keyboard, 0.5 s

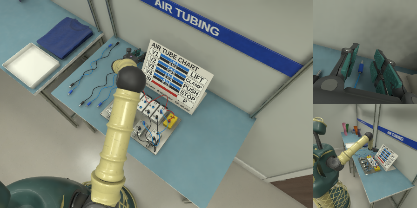R -105 1117 910, 54 40 74, 81 1 -59, 38. Base. Camera 1191, 0 90 43, 100 0 0

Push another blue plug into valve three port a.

> d5 f20 w3 x10
